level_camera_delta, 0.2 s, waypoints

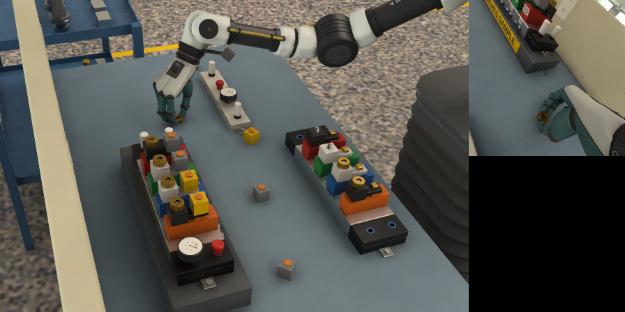R -110 842 1161, 0 100 0, -65 0 -76, 17, tips 15 29 124, 24 62 125, 6 61 125, -10 40 61, -21 40 55. Base. Camera 858, 2 64 77, 100 -3 0

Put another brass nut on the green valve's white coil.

R500499500500500500485t502515496i498491497m500493497r500500498l500501498 B500500500
